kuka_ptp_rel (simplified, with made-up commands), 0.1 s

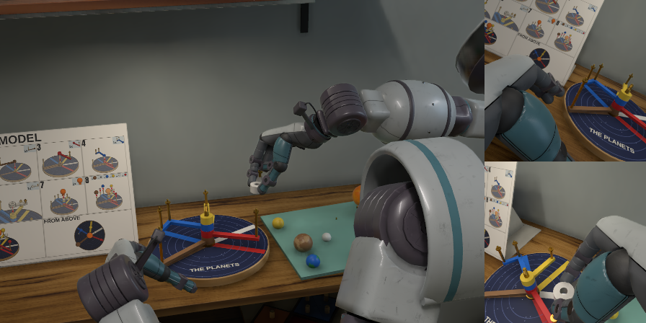R joints 115 14 -80 114 51 -69 97, 600 303 176, -16 51 -84, 96 27 -2, 11, tips 21 35 153, 23 78 154, 9 55 79. L joints 5 24 65 132 82 -74 33, 416 534 103, 47 -63 -62, -82 -57 -6, 119, tips 21 14 152, 30 -130 154, 6 -130 154. Torso joints 334. Base. Camera -573 572 757, 90 -18 -40, -20 -98 -2

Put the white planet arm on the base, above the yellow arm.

R: PTP_REL {A1 0.28, A2 -2.34, A3 -0.37, A4 -0.94, A5 -2.18, A6 -3.44, A7 4.47}
R: GRIP(0.0)
L: PTP_REL {A1 0.03, A2 0.08, A3 0.06, A4 0.06, A5 0.04, A6 -0.03, A7 0.12}
SET_torso({t1 -1.0})
